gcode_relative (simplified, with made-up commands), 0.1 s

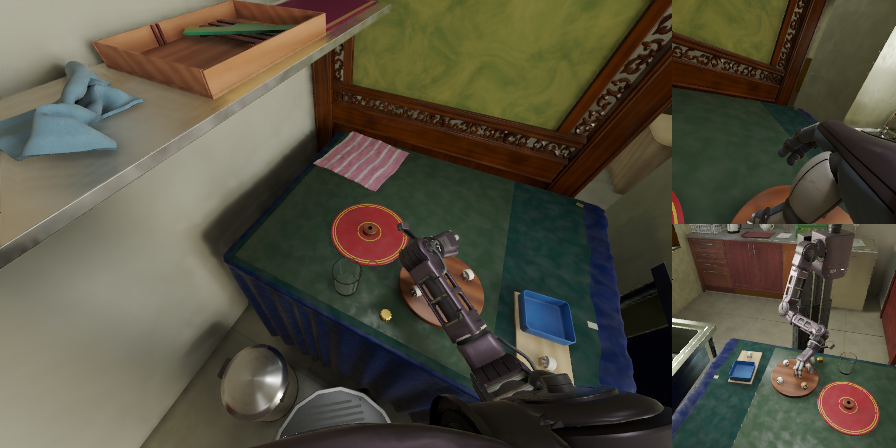R 487 -353 124, 44 -19 -88, 14 -95 27, 56, tips 12 5 105, 20 74 105, 5 73 105, -8 34 56, -18 33 50. Base. Camera 125 -14 724, 62 -9 -78, -15 -99 0

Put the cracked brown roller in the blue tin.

G91 G1 X-0.6 Y0.0 Z-11.7 A0.0 B0.0 C0.0 S50.5
M100 (thumb) -0.1 4.1 -0.1
M100 (index) 0.0 -4.1 -0.1
M100 (middle) 0.0 -5.4 0.0
